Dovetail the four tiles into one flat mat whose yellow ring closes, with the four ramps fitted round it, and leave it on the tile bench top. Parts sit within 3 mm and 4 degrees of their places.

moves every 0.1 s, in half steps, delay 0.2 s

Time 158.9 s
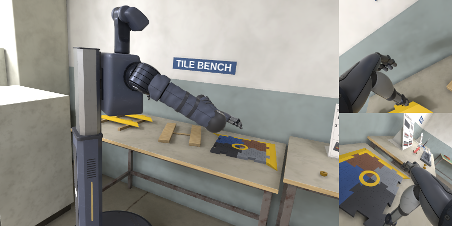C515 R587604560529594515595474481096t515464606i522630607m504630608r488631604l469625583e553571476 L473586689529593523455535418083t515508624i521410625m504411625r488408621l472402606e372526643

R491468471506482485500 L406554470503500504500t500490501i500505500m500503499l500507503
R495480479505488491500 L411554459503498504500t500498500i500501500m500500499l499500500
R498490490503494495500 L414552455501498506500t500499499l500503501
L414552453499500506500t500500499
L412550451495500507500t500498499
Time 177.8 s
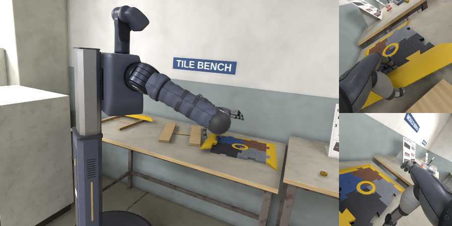C515 R585594551541587528591458498096t515464606i522630607m504630608r488631604l469625583e552566457 L577630594510598482409516538050t515486625i520421625m504421625r488420621l472418609e476566632

L498512498491500505500
L500508498
L500506500
L500504502
L501502504
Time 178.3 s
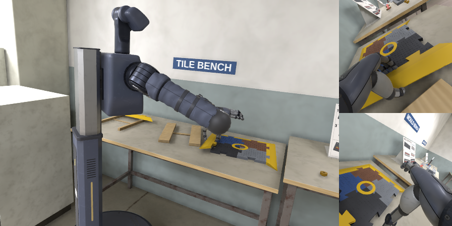C515 R585594551541587528591458498096t515464606i522630607m504630608r488631604l469625583e552566457 L576633594506597477408515537050t515486625i520421625m504421625r487421621l472418609e477569630

L503502506
L500502502502500500500
L500502500
L500502500504498497500
L500502498t500477496l500501500
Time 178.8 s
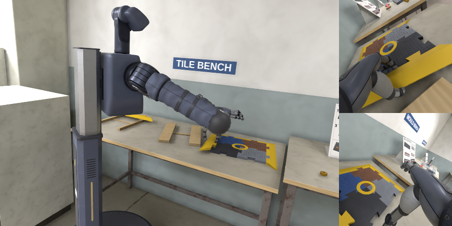C515 R585594551541587528591458498096t515464606i522630607m504630608r488631604l469625583e552566457 L576634594507597478408515537050t515486625i520421625m504421625r488421621l472418609e477569630

L500502498502500500500
L500504498502500500500
L500504500
L500504502502500500500
hold
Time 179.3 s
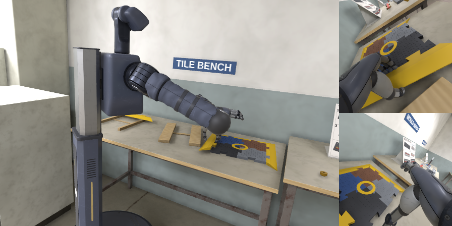C515 R585594551541587528591458498096t515464606i522630607m504630608r488631604l469625583e552566457 L576634594509598480408516537050t514487625i520421625m504421625r488421621l472419609e477569630

L500506500
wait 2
L500500500
L500494500
L500492500
L500490500
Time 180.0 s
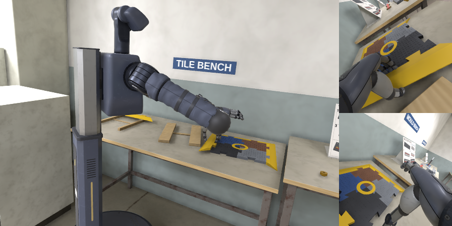C515 R585594551541587528591458498096t515464606i522630607m504630608r488631604l469625583e552566457 L576634594509598480409516537050t514486625i520421625m504421625r488420621l472419609e477569630

L500486500502500500500
L500486500
L500486500
L500486500
L500488500
